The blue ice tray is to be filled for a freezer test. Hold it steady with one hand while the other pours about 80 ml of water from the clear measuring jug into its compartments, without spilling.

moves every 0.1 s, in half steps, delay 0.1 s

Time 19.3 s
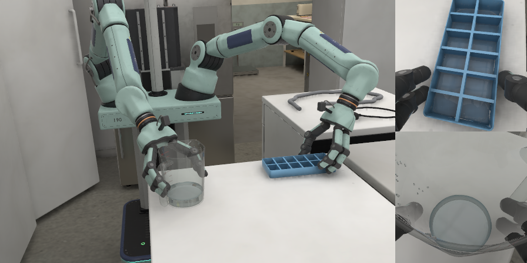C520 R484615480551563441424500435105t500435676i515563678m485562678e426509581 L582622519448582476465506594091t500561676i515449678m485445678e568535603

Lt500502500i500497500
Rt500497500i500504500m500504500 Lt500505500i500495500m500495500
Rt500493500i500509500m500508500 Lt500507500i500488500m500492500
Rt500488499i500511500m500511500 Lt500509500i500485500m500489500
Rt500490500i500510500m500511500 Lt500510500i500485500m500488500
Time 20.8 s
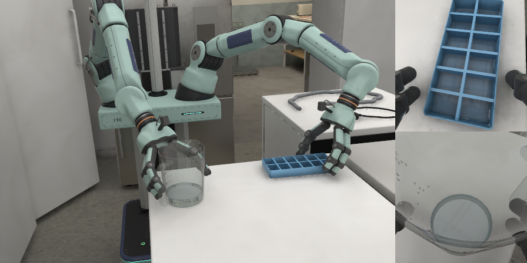C520 R484614481551563441424500435131t500422676i515576678m485576678e425509581 L582621519448582476465506594122t500573677i515429678m485429678e569535604

R475466528 L521460510
R471456536 L527446512
R466444539t500497500i500503500m500503500 L529434515t500503500i500497500m500497500
R464432543t500496500i500504500m500504500 L531424517i500496500m500496500
R466426541t500497500i500503500m500503500 L529424515t500502500i500497500m500497500
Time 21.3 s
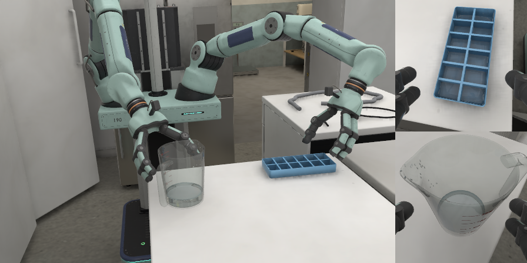C520 R477604489551563441424500435132t500422676i515577678m485577678e420497589 L588609522448582475465506594123t500574677i515428678m485428678e570531606

R469428537t500496500i500505500m500504500 L525428512t500504500i500496500m500495500
R475438530t500498500i500502500m500501500 L519442510t500502500i500498500m500498500
R482458520t500496500i500504500m500504500 L513460507t500505500i500495500m500495500
R489476511t500495500i500504500m500505500e469486513 L508480505t500505500i500494500m500495500
Re484494505 L504494500
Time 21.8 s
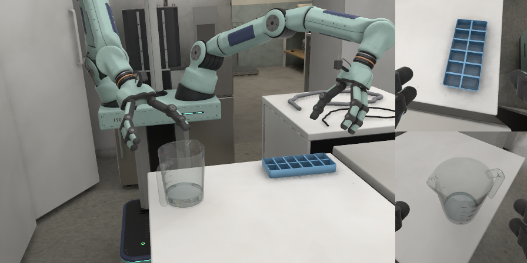C520 R469587498551563441424500435144t500416676i515583678m485582678e407484600 L594592525448582475465506594133t500579677i515423678m485423678e571530608

R500498502
L500500500
hold
hold
hold
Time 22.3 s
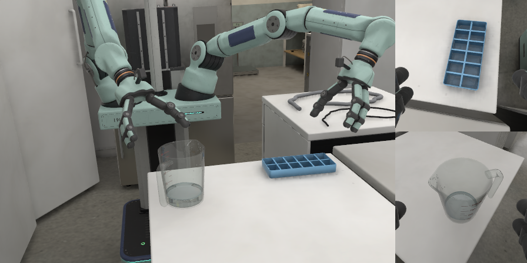C520 R469586498551563441424500435152t500412676i515587678m485587678e405484600 L595591525448582476465506594143t500583677i515418678m485418678e571531608

hold
hold
hold
hold
hold
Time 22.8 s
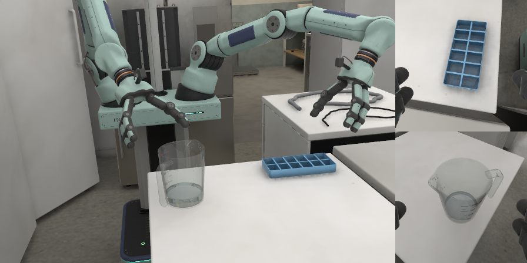C520 R469586498551563441424500435152t500412676i515587678m485587678e405484600 L595591525448582476466506594143t500583677i515418678m485418678e571531608

hold
hold
hold
hold
hold
